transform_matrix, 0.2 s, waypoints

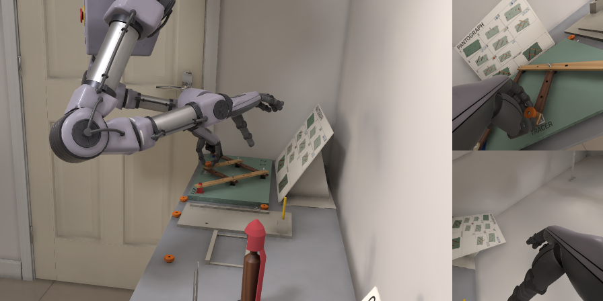R 351 -149 346, 70 8 -71, 60 48 64, 96, tips 15 -12 123, 26 105 124, 5 106 125, -16 106 122, -40 102 103. L 349 359 62, -1 1 -100, -96 28 1, 18, tips 15 -31 123, 22 -65 125, 5 -64 124, -12 -43 56, -28 -40 51. Base. Camera -109 -1347 690, 28 91 -31, 96 -27 6
right matrix: -0.391 0.595 0.702 0.351 0.873 0.481 0.079 -0.149 -0.291 0.644 -0.708 0.346; gripper: 0.096; thumb: 0.015 -0.012 0.123; index: 0.026 0.105 0.124; middle: 0.005 0.106 0.125; ring: -0.016 0.106 0.122; little: -0.040 0.102 0.103
left matrix: -0.276 -0.961 -0.005 0.349 -0.961 0.276 0.014 0.359 -0.012 0.009 -1.000 0.062; gripper: 0.018; thumb: 0.015 -0.031 0.123; index: 0.022 -0.065 0.125; middle: 0.005 -0.064 0.124; ring: -0.012 -0.043 0.056; little: -0.028 -0.040 0.051
base: 0.000 0.000 0.000

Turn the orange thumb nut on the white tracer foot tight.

right matrix: -0.390 0.596 0.702 0.351 0.873 0.481 0.077 -0.149 -0.291 0.644 -0.708 0.346
left matrix: -0.902 -0.431 -0.001 0.348 -0.431 0.902 -0.001 0.359 0.001 0.000 -1.000 0.061; gripper: 0.002; thumb: 0.017 -0.054 0.115; index: 0.021 -0.053 0.121; middle: 0.005 -0.054 0.121; little: -0.028 -0.040 0.050
